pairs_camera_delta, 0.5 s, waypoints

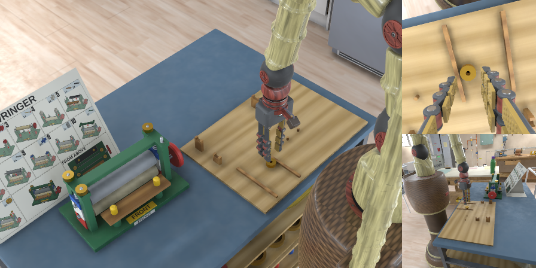R 198 41 1587, 4 70 71, -83 42 -37, 35. Base. Camera 2110, -4 -70 -71

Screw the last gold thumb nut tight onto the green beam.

position x=+4 y=+29 z=+29 rotation rx=+0.0 ry=+0.0 rz=+0.1 | base forward=+0 left=+0 turn_left=+0.0
